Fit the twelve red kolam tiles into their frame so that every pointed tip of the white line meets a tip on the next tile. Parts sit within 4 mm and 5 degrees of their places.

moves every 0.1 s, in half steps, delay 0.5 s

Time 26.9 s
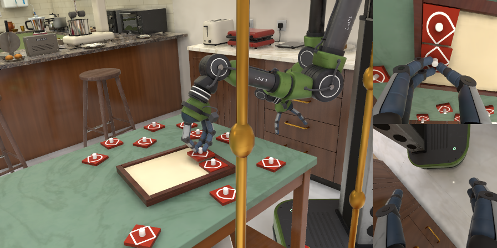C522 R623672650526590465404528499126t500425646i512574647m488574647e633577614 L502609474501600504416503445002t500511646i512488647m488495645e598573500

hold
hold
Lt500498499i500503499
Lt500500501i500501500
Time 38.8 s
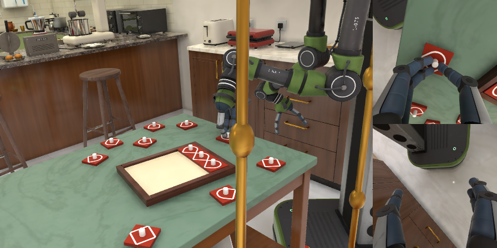C522 R623672650526590465404528499126t500425646i512574647m488574647e633577614 L527616515501600500448500414006t500513645i512488647m488493647e617577507

L476424445500504500500i500507498
L460440414500506500500
L449464389500510500500
L443486373500510500500
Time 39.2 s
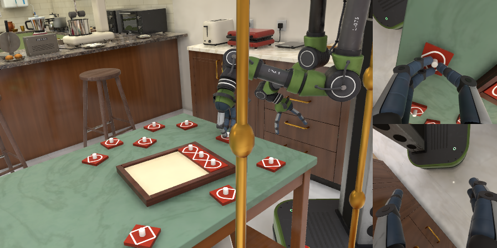C522 R623672650526590465404528499126t500425646i512574647m488574647e633577614 L527615515501600500448500414003t500511645i512488647m488494645e617577507

L438494368499510502500
L438498368498510501500
L438498368498510501500
L438498370498512501500
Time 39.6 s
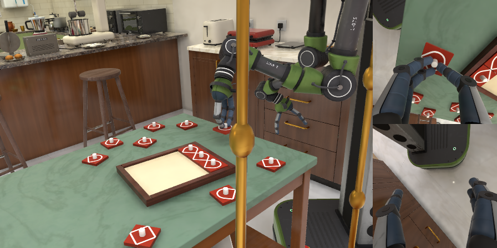C522 R623672650526590465404528499126t500425646i512574647m488574647e633577614 L523604508500600501446501416003t500511645i512488647m488495645e613576507

L440500370499512502500
L443506375499510502500
L447516387499508502500
L462526416498506501500
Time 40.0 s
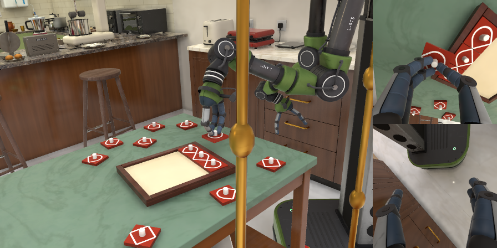C522 R623672650526590465404528499126t500425646i512574647m488574647e633577614 L512602483501600501441501419003t500511645i512488648m488495645e602574503

L476534447
L490526476
L498514493
hold
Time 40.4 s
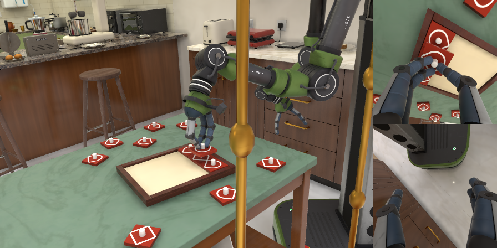C522 R623672650526590465404528499126t500425646i512574647m488574647e633577614 L503603464501600501436501423003t500511645i512488648m488494645e593572498

hold
hold
hold
Lt500497499i500508497
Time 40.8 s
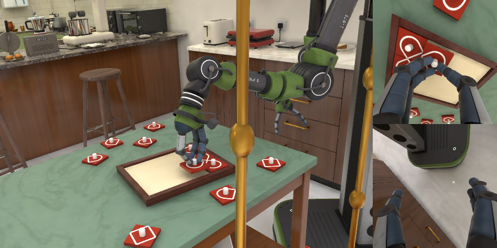C522 R623672650526590465404528499126t500425646i512574647m488574647e633577614 L497608452501600500434501425003t500511645i512488648m488494645e588569493

L500500500502502499500
L500502500506502495500
L501508498507502496500
L501512498
L502516499
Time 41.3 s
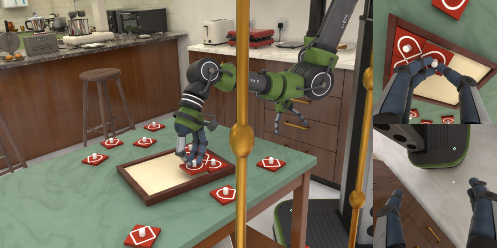C522 R623672650526590465404528499126t500425646i512574647m488574647e633577614 L497608453500600500434500425003t500511645i512488648m488495645e588569494

L504514499
L506510500
L506506500500500500500
L504504499
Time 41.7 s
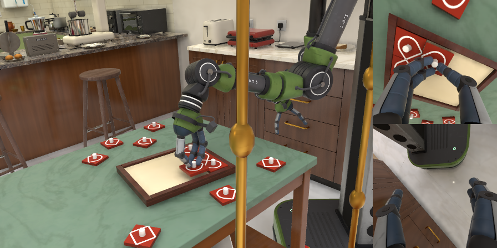C522 R623672650526590465404528499126t500425646i512574647m488574647e633577614 L497609453503600503434504425003t500511645i512488647m488494645e587569493

hold
hold
Lt500497499i500506498
Lt500499500i500502499
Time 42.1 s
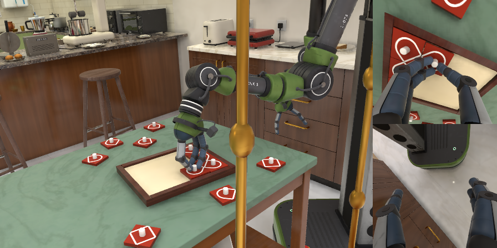C522 R623672650526590465404528499126t500425646i512574647m488574647e633577614 L497612452503600504434504425003t500511645i512488647m488495645e588569493

Lt500501500i500499500m500499500
Lt500503500i500498500m500497500
Lt500504500i500497500m500496500
Lt500505500i500496500m500495500
Lt500510500i500491499m500490501
Lt500511500i500491499m500490501
Lt500510501i500495500m500492502
Lt500507501i500499500
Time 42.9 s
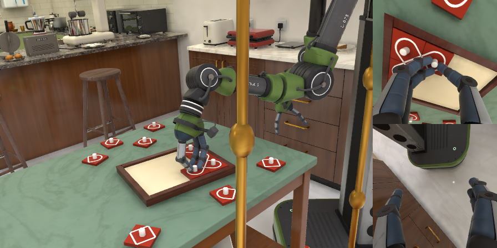C522 R623672650526590465404528499126t500425646i512574647m488574647e633577614 L497612452503600503433504425006t500513645i512486647m488492645e588569493

L502498501t500505501i500502500
L502484499t500504501
L507466492500498500500
L524458467500492500500t500498501
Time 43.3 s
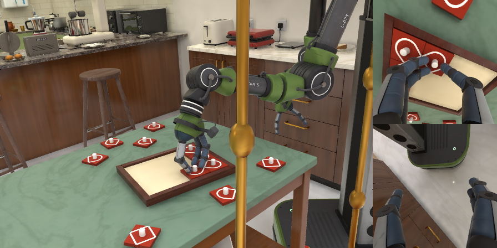C522 R623672650526590465404528499126t500425646i512574647m488574647e633577614 L498612452503600503434504425023t500521644i512479647m488483646e588569493

L546464442498486501500t500496500
L565478419496480501500t500495500
L575492407495478503500
L573506407495478503500
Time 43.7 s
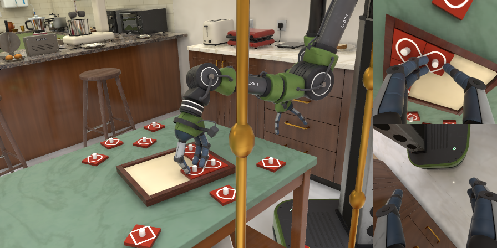C522 R623672650526590465404528499126t500425646i512574647m488574647e633577614 L498610452503600503434504425029t500526646i512480647m488481647e588569493

L566518417495480503500
L546528442498486501500
L528534469498490499500
L512526487
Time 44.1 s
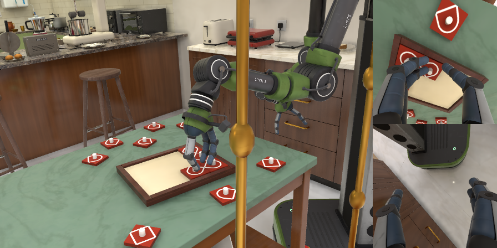C522 R623672650526590465404528499126t500425646i512574647m488574647e633577614 L505606442502600502440503420025t500522646i512480647m488481647e590570491

hold
hold
L502500501
hold
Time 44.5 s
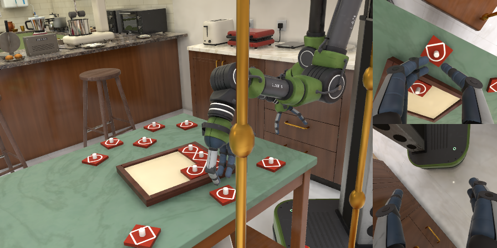C522 R623672650526590465404528499126t500425646i512574647m488574647e633577614 L515609429500600501449501414024t500521646i512480647m488481647e595571489

hold
L501512502t500494500i500505500m500505500
L501524502499500502500
L501528502t500494500i500505500m500506500
L502520501t500494500i500505500m500506500
Lt500494500i500505500m500506500
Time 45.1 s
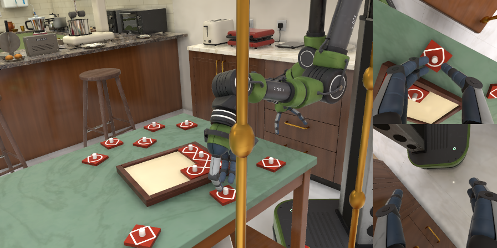C522 R623672650526590465404528499126t500425646i512574647m488574647e633577614 L516612428501600500450500413024t500521646i512480647m488481647e596571489

Lt500494500i500505500m500506500
Lt500499500i500501500m500506500
Lt500498499i500502499m500503499
Lt500495497i500505498
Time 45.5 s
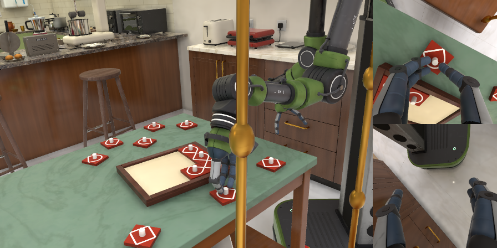C522 R623672650526590465404528499126t500425646i512574647m488574647e633577614 L515615429500600500450500413013t500515646i512484647m488485647e597572489

Lt500493497i500506498m500502498
hold
L502496501
L502482501
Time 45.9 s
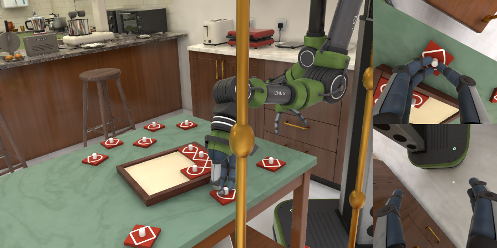C522 R623672650526590465404528499126t500425646i512574647m488574647e633577614 L515616429500600500450500413005t500511646i512487647m488492647e597572489

L499462504t500495498
L491438518
L477424537
L458434565500498500500
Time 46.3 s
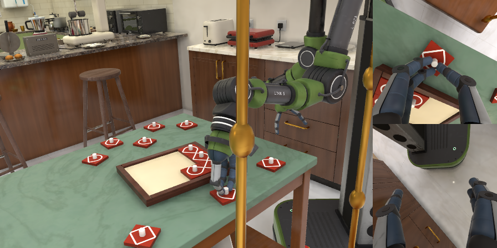C522 R623672650526590465404528499126t500425646i512574647m488574647e633577614 L516616429500600500450500413002t500510645i512487647m488495645e597572489

L441454587500496500500
L432478605502494501500
L428490610502494501500
L428496610502494501500
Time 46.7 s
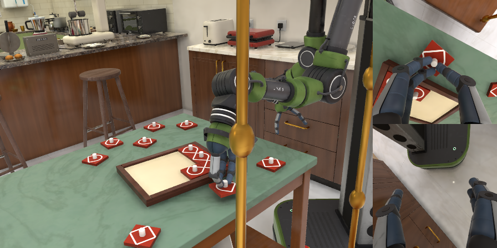C522 R623672650526590465404528499126t500425646i512574647m488574647e633577614 L515610430500600500450500413002t500510645i512487647m488495645e596572489

L428498610500494500500
L427498610500494500500
L429500609500494500500
L433506601
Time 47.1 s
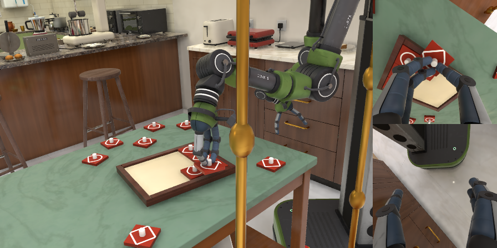C522 R623672650526590465404528499126t500425646i512574647m488574647e633577614 L503602447500600500453500412002t500510645i512487647m488495645e589570493

L440516591500496500500
L458526565
L474530538
L491524518502498501500
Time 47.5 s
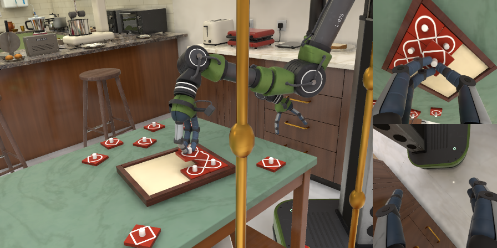C522 R623672650526590465404528499126t500425646i512574647m488574647e633577614 L492602463500600500455500411002t500510645i512487647m488495645e583568496

Lt500496499i500507497
hold
hold
L500502494502500501500
